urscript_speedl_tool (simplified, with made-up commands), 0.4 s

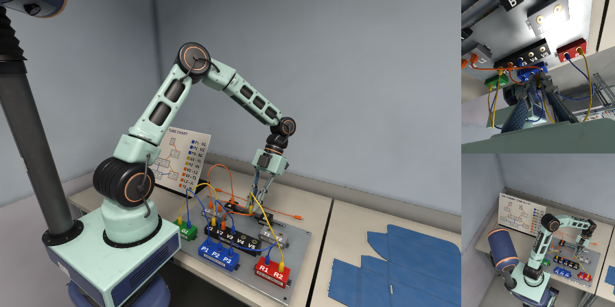R 86 444 612, -34 85 -39, 77 1 -64, 12. Base. Camera 617, 1 39 92, 100 -2 0

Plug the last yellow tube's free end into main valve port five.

speedl(in_tool([0.073, 0.070, 0.134, 0.39, -0.16, 0.60]), a=5)
rq_move(243)
set_base([0.000, 0.000, 0.000])
